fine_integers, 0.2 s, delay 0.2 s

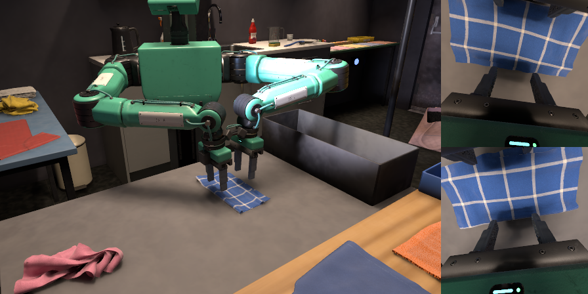R 594 95 45, -4 5 -100, 89 46 -1, 60. L 542 188 49, 3 -5 -100, -88 -47 0, 60. Base. Camera 1457 23 534, -91 9 -40, 10 99 -2
59386,9477,4536,-15953,-26383,-408,6039,54246,18786,4869,26654,-16044,796,6001,0,0,0

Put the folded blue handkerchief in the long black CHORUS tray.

59284,9379,3764,-15981,-26378,-423,6039,54267,18775,3838,26413,-16256,938,6000,0,2,2
